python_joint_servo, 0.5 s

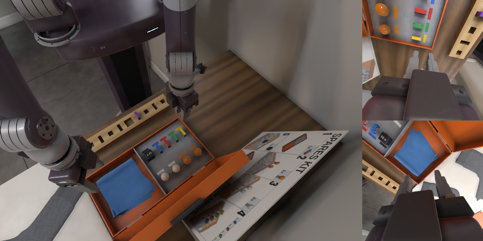R joints 13 33 12 103 16 25 -91, 481 -262 185, 15 9 -98, 89 -45 10, 56. L joints -24 45 2 118 -5 12 -53, 395 41 118, 5 0 -100, -99 -14 -5, 22. Torso joints 828. Base. Camera 698 -140 710, -41 24 -88, 50 87 0
right.servo_j([0.231, 0.585, 0.213, 1.799, 0.285, 0.430, -1.588])
right.gripper.move(0.056)
left.servo_j([-0.426, 0.785, 0.043, 2.062, -0.079, 0.204, -0.924])
left.gripper.move(0.022)
torso.move(0.828)
base.move(0.000, 0.000, 0.000)

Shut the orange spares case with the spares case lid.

right.servo_j([0.092, 0.573, 0.144, 1.747, 0.291, 0.459, -1.084])
right.gripper.move(0.094)
left.servo_j([-0.144, 0.680, 0.083, 2.198, 0.002, 0.166, -1.287])
left.gripper.move(0.094)
